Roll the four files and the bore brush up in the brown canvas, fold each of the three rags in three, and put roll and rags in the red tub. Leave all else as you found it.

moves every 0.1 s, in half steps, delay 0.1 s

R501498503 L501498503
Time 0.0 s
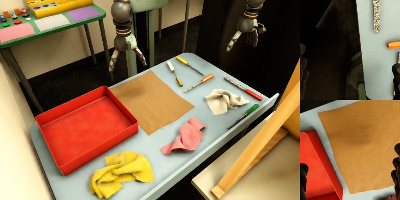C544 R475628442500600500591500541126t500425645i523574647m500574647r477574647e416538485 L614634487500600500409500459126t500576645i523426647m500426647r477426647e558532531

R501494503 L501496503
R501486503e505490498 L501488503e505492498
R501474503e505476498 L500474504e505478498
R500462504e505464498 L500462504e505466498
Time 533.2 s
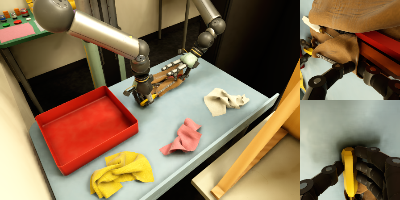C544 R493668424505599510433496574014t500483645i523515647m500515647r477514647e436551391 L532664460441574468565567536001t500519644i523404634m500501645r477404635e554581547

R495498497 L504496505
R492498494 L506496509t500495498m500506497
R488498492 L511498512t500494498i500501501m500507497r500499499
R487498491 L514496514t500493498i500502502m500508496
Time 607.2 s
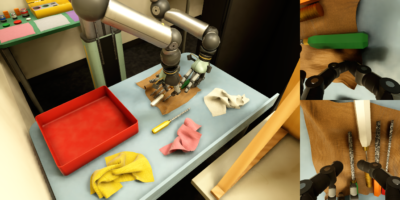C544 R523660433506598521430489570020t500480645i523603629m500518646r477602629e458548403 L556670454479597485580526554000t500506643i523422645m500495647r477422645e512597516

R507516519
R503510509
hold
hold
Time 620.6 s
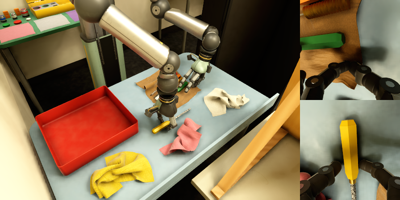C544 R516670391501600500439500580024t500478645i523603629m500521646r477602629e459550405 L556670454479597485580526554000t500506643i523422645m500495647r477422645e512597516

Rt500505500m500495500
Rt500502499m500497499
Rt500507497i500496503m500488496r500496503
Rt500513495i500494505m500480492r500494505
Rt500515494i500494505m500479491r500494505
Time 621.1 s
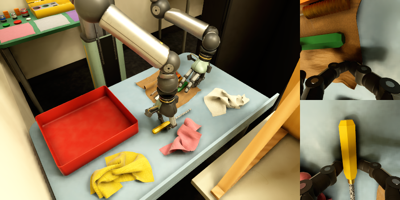C544 R516670391501600500439501580019t500481645i523602630m500518646r477602630e459550405 L556670454479597485580526554000t500506643i523422645m500495647r477422645e512597516

Rt500515494i500494505m500479491r500494505
Ri500494505r500494505
Ri500493505r500493505
R495500504i500493504r500493504
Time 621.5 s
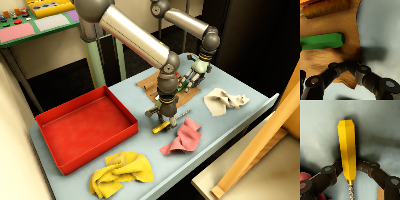C544 R516670391501600500439501580016t500481644i523594636m500516646r477594636e459550405 L556670454479597485580526554000t500506643i523422645m500495647r477422645e512597516

Ri500493504r500493504
Ri500493504r500493504
R496498502i500493504r500493504
R495488504i500493503r500493504
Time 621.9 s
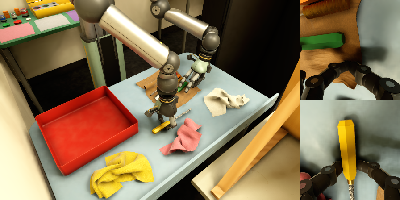C544 R516670391501600500439501580016t500481644i523586641m500516646r477586641e459550405 L556670454479597485580526554000t500506643i523422645m500495647r477422645e512597516

R496474507
R497460508i500496502r500496501
R497458512
R496464521e492472480
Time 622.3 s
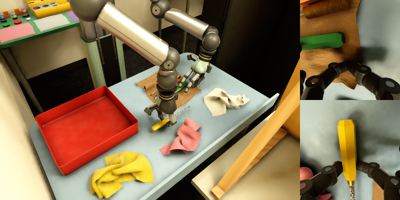C544 R515665392501600500439500580015t500482644i523579644m500515646r477579645e457547401 L556670454479597485580526554000t500506643i523422645m500495647r477422645e512597516

R497474534501498498500
R497478551501496498500
R496480567501494498500
R495482576502492497500
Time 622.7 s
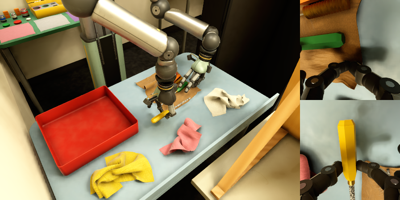C544 R515660397501600500439501579015t500482644i523578645m500515646r477578645e454543397 L556670454479597485580526554000t500506643i523422645m500495647r477422645e512597516

R495484580504490498500
R496488579503490499500
R497494577501492498500
R496500574500492500500
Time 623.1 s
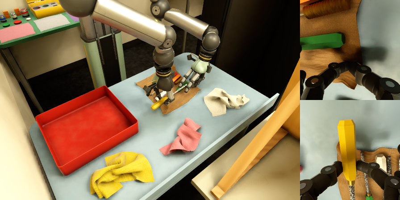C544 R514656415503600502433500574015t500482644i523577645m500515646r477578645e453542396 L556670454479597485580526554000t500506643i523422645m500495647r477422645e512597516

R496504572502490501500
R495510573502490501500
R495516573502490501500
R495518569503490502500
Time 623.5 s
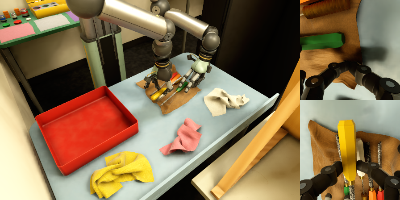C544 R513657431503600503428500570015t500482644i523577645m500515646r477578645e457545400 L556670454479597485580526554000t500506643i523422645m500495647r477422645e512597516

R496516560503490502500
R496512545
R496508528500496500500
R497504515
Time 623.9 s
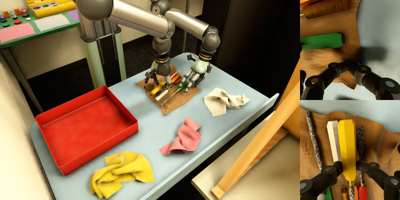C544 R513661444501600505424498565015t500482644i523577645m500515646r477578645e460549406 L556670454479597485580526554000t500506643i523422645m500495647r477422645e512597516

hold
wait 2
R497498501
R497500501
R497504501
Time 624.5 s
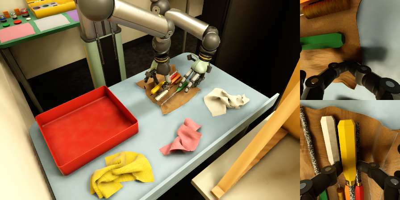C544 R512662446501600505423498564015t500482644i523577645m500515646r477578645e461550406 L556670454479597485580526554000t500506643i523422645m500495647r477422645e512597516

R499510502
R498516503
R496516502
R496512502
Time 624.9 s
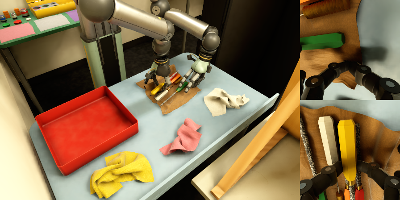C544 R512664446501600505423498564015t500482644i523577645m500515646r477578645e461551407 L556670454479597485580526554000t500506643i523422645m500495647r477422645e512597516

R499508502
hold
hold
hold
Rt500507498m500490497
